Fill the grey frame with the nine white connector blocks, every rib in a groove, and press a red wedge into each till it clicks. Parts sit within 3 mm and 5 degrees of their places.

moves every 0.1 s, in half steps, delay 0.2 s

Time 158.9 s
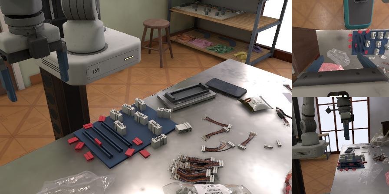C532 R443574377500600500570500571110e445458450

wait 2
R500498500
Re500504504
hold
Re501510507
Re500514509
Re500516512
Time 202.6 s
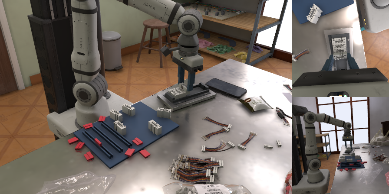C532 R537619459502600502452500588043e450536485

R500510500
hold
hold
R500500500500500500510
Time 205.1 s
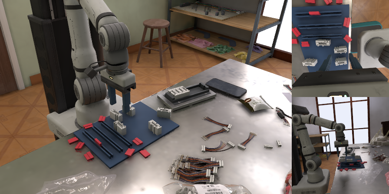C532 R480620426502600501430500571055e435538505

R498520499
R500508500500500500500
hold
hold
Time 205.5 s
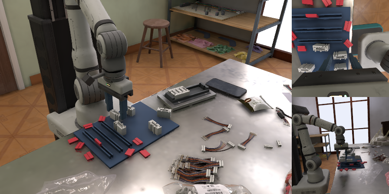C532 R478624425501600500429500570055e437538504

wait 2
R500498500
R501496498500500500460
R501498498500500500460
R500500500500500500460
R500500500500500500460
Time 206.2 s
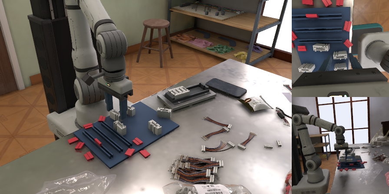C532 R478624425501600500429501570055e437537504

R500500500500500500490
R500500500500500500490
R500498500500500500490
R500488500
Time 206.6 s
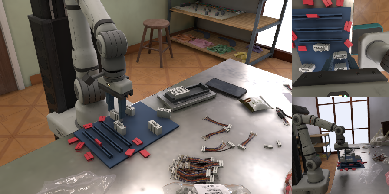C532 R478624425501600500429501570043e437537504

R502478501
R509466505
R519460511500502500500
R540462522500506500500
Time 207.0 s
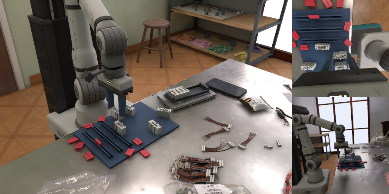C532 R478621425501600500429501570043e436538504

R562466537502508501500
R585472549502510501500
R597478556501512498500
R603484562501514498500
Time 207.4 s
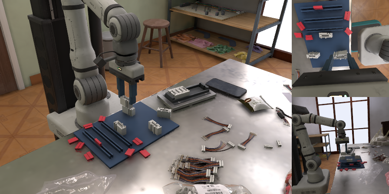C532 R489613431500600500432500573043e433538504

R605488563501514498500
R605494563503514499500
R605498563503514499500
R606502561503514499500
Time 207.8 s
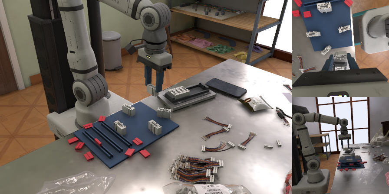C532 R511609444500600499440500580043e433537496

R602506559501514498500
R588512551501512498500
R570516543501508498500
R546518528501506498500
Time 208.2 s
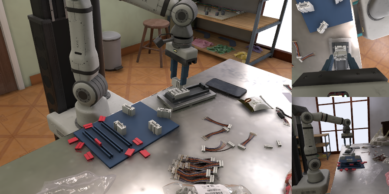C532 R532610456499600500448500585043e444536487

R526516515
R510510506
hold
hold
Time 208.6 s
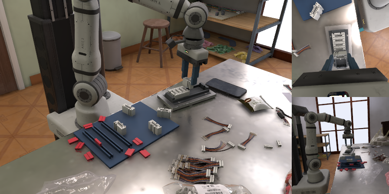C532 R541613461500600500451500587043e453536485

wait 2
R499502497501500498500
R497508496502500497500
R497514496
R498520499
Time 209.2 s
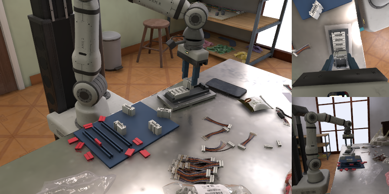C532 R541614461500600501451500587043e453536485

R500524500
R500524500
R500522500
R497518501
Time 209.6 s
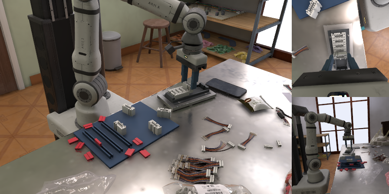C532 R541618461502600501451500587043e453536485

R498512499
hold
hold
R500500500
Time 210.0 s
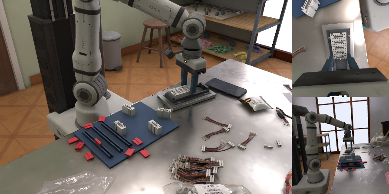C532 R541621461502600501451500587043e454536484

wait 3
R500500500500500500510
R500500500500500500507
hold
hold
R500496500500500500505
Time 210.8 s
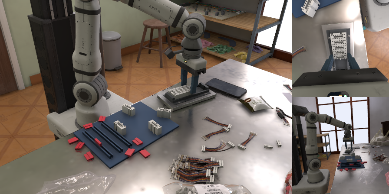C532 R541621461501600501451500587050e454536484

R500486500
R497476496500504500500
R494476490500516500500
R488480480500532500500
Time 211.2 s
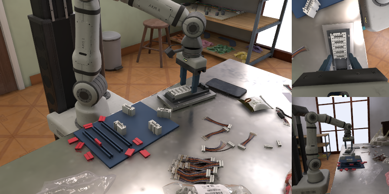C532 R541620461501600501451500587055e454536484

R479484468500554500500
R473486458500570500500
R468488450500582500500
R467492447499588502500
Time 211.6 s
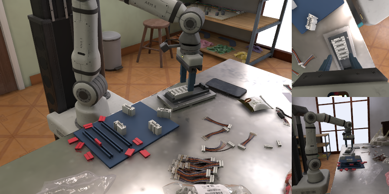C532 R537615456502600501480500598055e451536485

R466494447499590502500
R466498447499588502500
R465498448502588501500
R467500447502590501500
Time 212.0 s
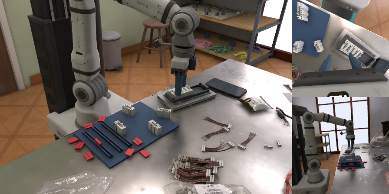C532 R530614444501600500543500590055e448536485

R467500447499590502500
R466502447499588502500
R465502448500588500500
R466504447500590500500
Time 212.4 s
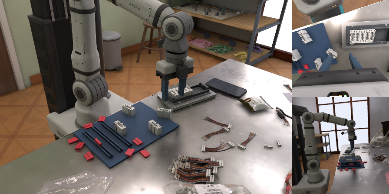C532 R523614433500600500589500545055e448536485

R467504447500590500500
R467506447500590500500
R467508447500588500500
R468512450500584500500
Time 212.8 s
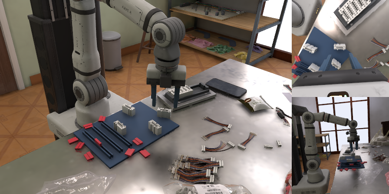C532 R515615422501600501598499480055e449536484

R472514455500576500500
R477514464500560500500
R485518478499538502500
R492522489499520502500
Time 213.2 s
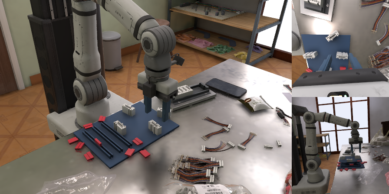C532 R509617412501600501570500428055e450536481

R497524496500508500500
R498520499
R500510500
hold
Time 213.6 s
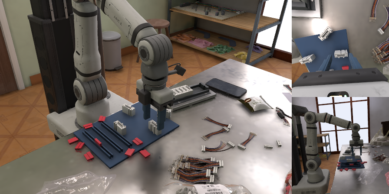C532 R507622410501600501559500419055e452536479

hold
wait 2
R500486500
R500476500
R503488499
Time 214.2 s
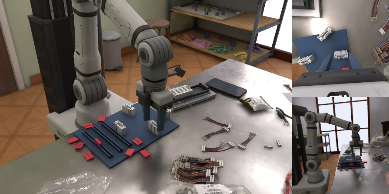C532 R507623410501600501559500420055e452536479

R504508497
R503520499
R500522500
R500514500
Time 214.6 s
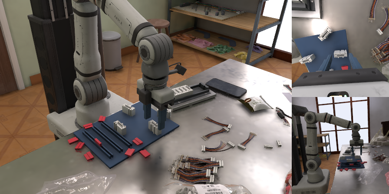C532 R507622409501600501559500420055e452536479

hold
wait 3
R500500500500500500460
R500500500500500500460
R500500500500500500460
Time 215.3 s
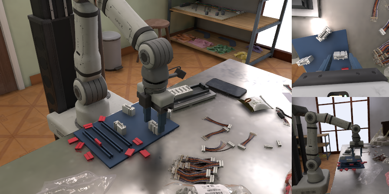C532 R507624409501600501559500420055e452536478

R500500500500500500460
R500500500500500500460
R500500500500500500490
R500494500500500500490
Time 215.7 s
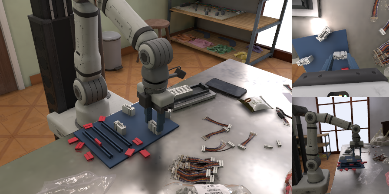C532 R508624409501600501559500420043e452536478

R500482500500500500490
R503474504500494500500
R508470511500482500500
R515470522500464500500
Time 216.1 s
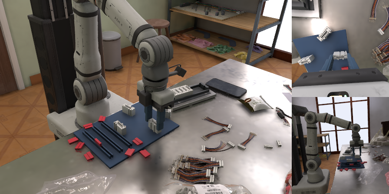C532 R508622409501600501560500420043e452536479

R523472536500444500500
R531476547500426500500
R535480552500416500500
R536484554500412500500
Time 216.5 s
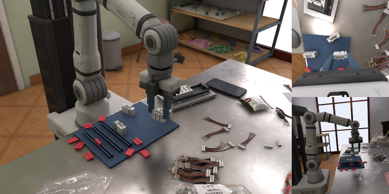C532 R512616415501600501582500443043e450536481

R538486555500412500500
R538488555500412500500
R538490555502410501500
R537492557503410499500
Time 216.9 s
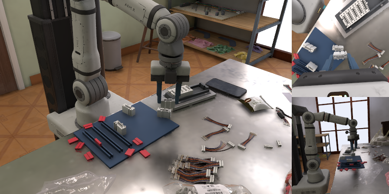C532 R520612427500600500600500505043e449536484

R538494555501412498500
R536494554501412498500
R538496555500410500500
R538496555500410500500
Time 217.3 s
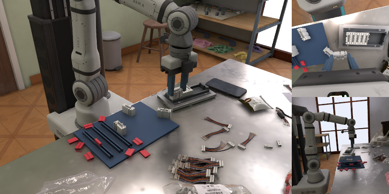C532 R528611439500600500576500565043e449536485

R538498555500412500500
R536502554503412499500
R538504555503412499500
R535506552501416498500
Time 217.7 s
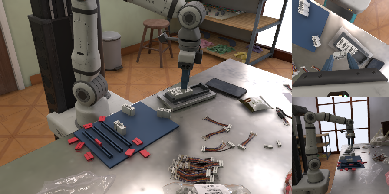C532 R536610450500600500519500598043e451536485

R531510547501426498500
R522512535500444500500
R513514521500466500500
R506512510500482500500
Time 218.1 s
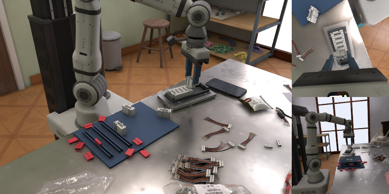C532 R543612461500600501462499592043e454536484

R503506504
hold
hold
hold
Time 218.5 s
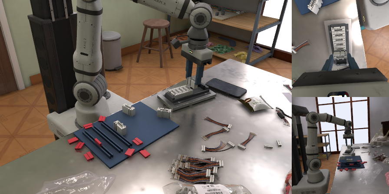C532 R545614463500600500451500587043e456536484

hold
R498502499503500499500
R496506500
R496514500
R498520499
R500524500
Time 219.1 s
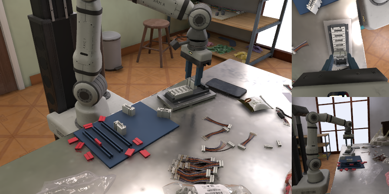C532 R544615463500600502451499587043e456536484

R500522500
R500520500
R500518500
R500510500
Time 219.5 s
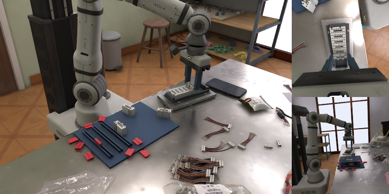C532 R544620463500600502451499587043e457536484

R500502500
hold
hold
R500500500500500500510
R500500500500500500507
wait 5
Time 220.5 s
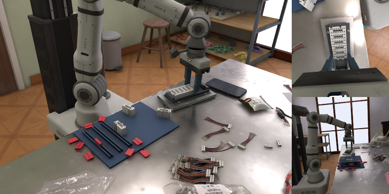C532 R544621463500600501451499587043e457536484

hold
R500494500500500500505
R500484500
R497478498500506500500
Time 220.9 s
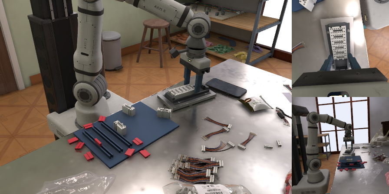C532 R544621463500600501451499587050e457536484

R490478494500514500500
R479480488500530500500
R465484481500548500500
R453488474500564500500
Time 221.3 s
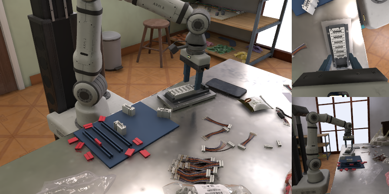C532 R543618462500600501455499590055e456536484

R444490469499576502500
R441492467499584502500
R441496467500586500500
R441498467500584500500
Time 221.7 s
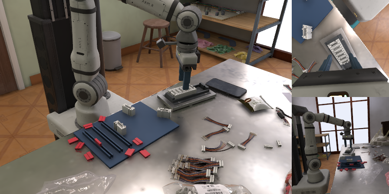C532 R534615457501600501499499600055e448536486

R439500466499584502500
R439500466501584503500
R438502468501584503500
R440502469499584502500
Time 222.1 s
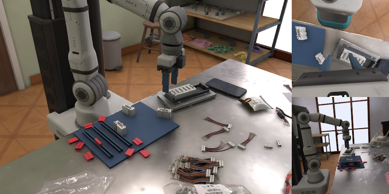C532 R521614450501600501558499581055e439536490

R441504467499586502500
R441506467500586500500
R441508467500584500500
R440508469499584502500
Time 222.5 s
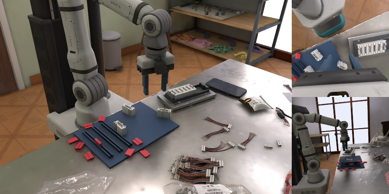C532 R508615443501600501595499531055e433537496

R441510467501582503500
R446512470502576501500
R455514475500564500500
R467518481499546502500
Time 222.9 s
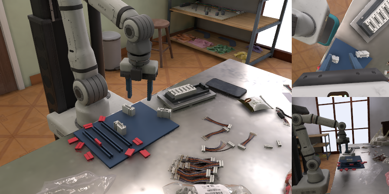C532 R495617437501600501595500470055e431538501

R481520489499528502500
R491522495499512502500
R497522498
R498516499500500500500
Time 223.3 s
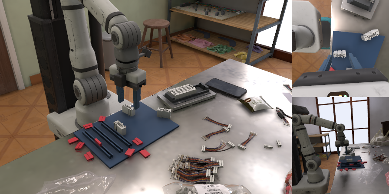C532 R487621433501600501578500437055e433538504

R500508500
hold
hold
hold
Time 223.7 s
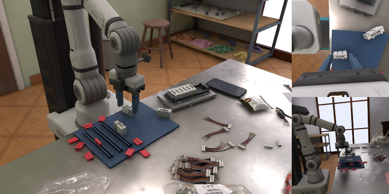C532 R487624432501600501577500436055e433538503

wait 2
R502500501497500501460
R502500501497500501460
R500500500500500500460
R500500500501500498460
R500500500500500500490
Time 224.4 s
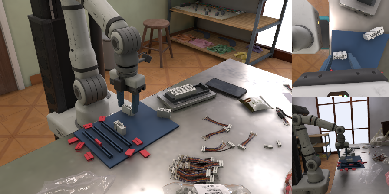C532 R487624433500600500577500436047e433538503

R500500500500500500490
R500498500500500500490
R500488500
R502478501500498500500
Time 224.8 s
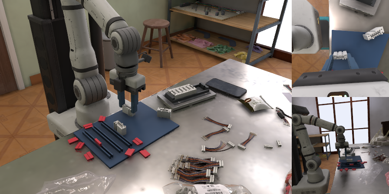C532 R487624432501600500577500436043e433538503

R507472504500492500500
R514472508500480500500
R529472514500462500500
R544476524502444501500
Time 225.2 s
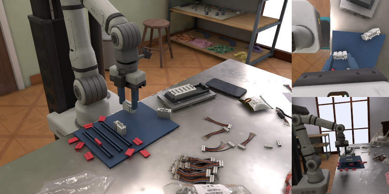C532 R488620433501600500579499438043e432538504

R557478529500430500500
R561480534500420500500
R563484535501416498500
R566486534501416498500
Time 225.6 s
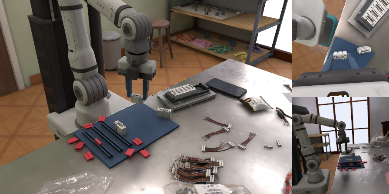C532 R496615437500600500596500472043e431538501

R565488536500416500500
R565490536500416500500
R563492535503416499500
R564494533503416499500
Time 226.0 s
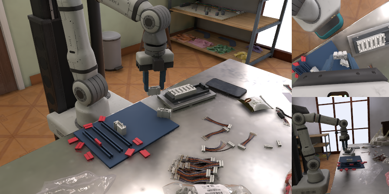C532 R510612445500600500594500534043e433537495

R566496534501416498500
R565496536501416498500
R563498535500416500500
R563500535500416500500
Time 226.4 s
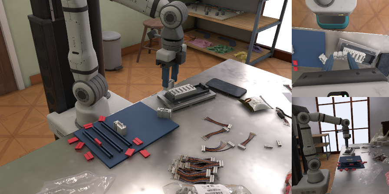C532 R524610452500600500556500583043e440536489

R563504535501416498500
R562506532501418498500
R555508528501430498500
R544510524501444498500
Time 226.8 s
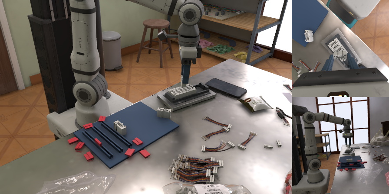C532 R537610459500600500497499600043e450536485

R528512516501462498500
R516514509500478500500
R507508504500490500500
hold
